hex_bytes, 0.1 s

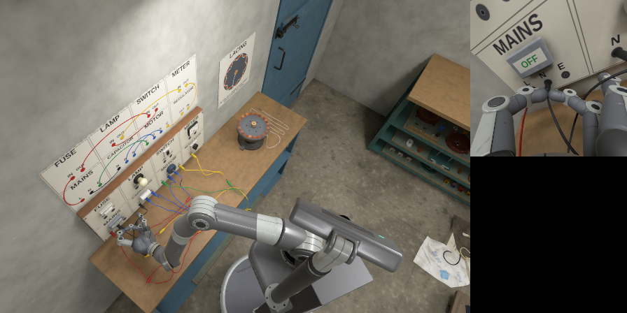R -417 1441 477, -85 15 51, 51 53 68, 0, tips 0 -14 158, 30 100 174, 0 9 160, -30 101 174. Base. Camera 2381, 6 85 53, 100 -7 0

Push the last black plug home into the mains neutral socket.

7FD7FB7DF800800800F3E8007B18258008487CA80087E8388008327DA800800800
